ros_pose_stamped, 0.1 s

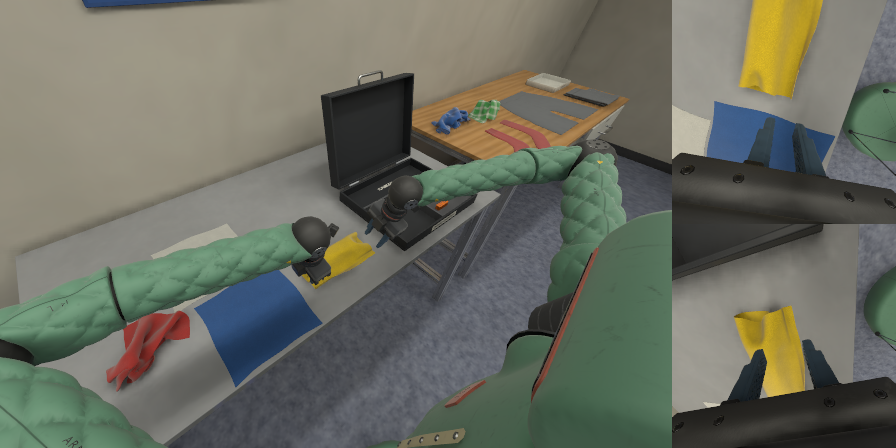R 583 -309 101, 27 11 -96, -96 1 -27, 46. L 586 -62 112, 22 -14 -97, -98 1 -22, 24. Base. Camera 182 222 772, 54 -49 -69, -65 -76 4
right_pose: {position: {x: 0.5831, y: -0.3091, z: 0.1006}, orientation: {x: -0.701, y: 0.698, z: -0.057, w: 0.135}}
right_gripper: {position: 0.0456}
left_pose: {position: {x: 0.5864, y: -0.0621, z: 0.1120}, orientation: {x: -0.692, y: 0.710, z: -0.126, w: 0.029}}
left_gripper: {position: 0.0236}
base: {forward: 0.0000, left: 0.0000, turn_left: 0.000}

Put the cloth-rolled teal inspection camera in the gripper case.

right_pose: {position: {x: 0.5939, y: -0.2979, z: 0.1135}, orientation: {x: -0.702, y: 0.706, z: -0.032, w: 0.088}}
right_gripper: {position: 0.0556}
left_pose: {position: {x: 0.5896, y: -0.0200, z: 0.1329}, orientation: {x: -0.700, y: 0.710, z: -0.074, w: -0.024}}
left_gripper: {position: 0.0266}
base: {forward: -0.0001, left: 0.0000, turn_left: -0.001}
